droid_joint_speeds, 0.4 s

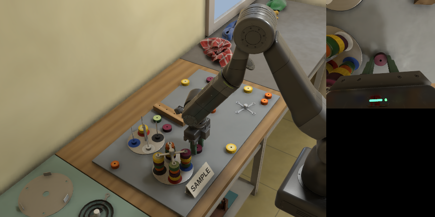R joints -19 46 99 0 36 19, 501 83 24, 0 0 -100, 1 -100 0, 36. Torso joints 449. Base. Camera -3 862 983, 50 -59 -63, -79 -60 -6

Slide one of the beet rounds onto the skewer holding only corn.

[0.00, -0.15, -0.06, 0.00, 0.21, 0.00, 0.73, 0.000, 0.000, 0.000, 0.000]
